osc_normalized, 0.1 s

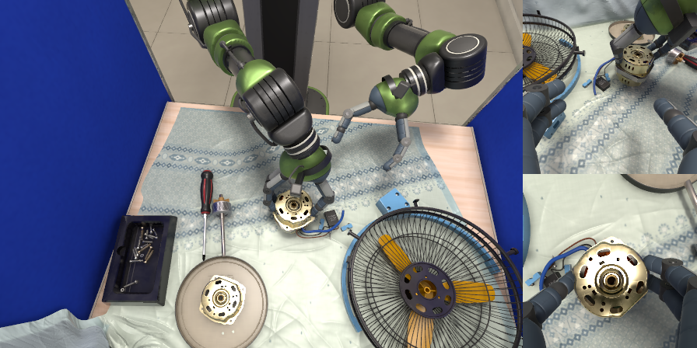R 629 108 69, 37 -8 -93, -9 -99 5, 67, tips 0 -42 144, 12 43 146, -12 43 146. L 512 234 119, 78 -40 -48, -46 -89 0, 96, tips 0 57 145, 12 -55 147, -12 -56 147. Camera 851 97 641, -45 -10 -89, -14 99 -4

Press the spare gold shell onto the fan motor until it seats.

[0.000, 0.000, -0.027, 0.000, 0.000, 0.000, 0.16, 0.000, 0.000, 0.000, 0.000, 0.000, 0.000, 0.000, 0.000, 0.000, 0.000, 0.000, 0.000, 0.000, 0.000, 0.000, -0.51, 0.000, 0.000, 0.000, 0.000, 0.000, 0.000, 0.000, 0.000, 0.000]
